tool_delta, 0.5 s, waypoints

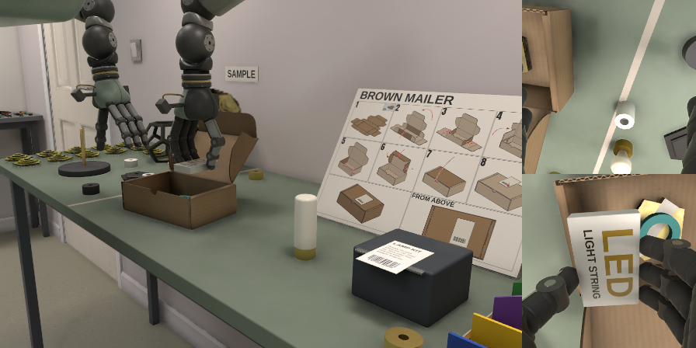R -129 196 954, 0 100 0, -78 0 62, 46, tips 0 -33 145, 23 31 147, 0 31 147, -23 31 146. L -341 184 1099, 14 99 -10, -78 17 61, 126, tips 0 76 145, 23 -74 146, 0 -74 146, -23 -74 147. Base. Camera 322, 0 23 97, 100 0 0

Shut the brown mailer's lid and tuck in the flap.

R483567533500500499485t500504499i500498500m500498500r500499499 L500500500t500500500i500500500m500500500r500500500
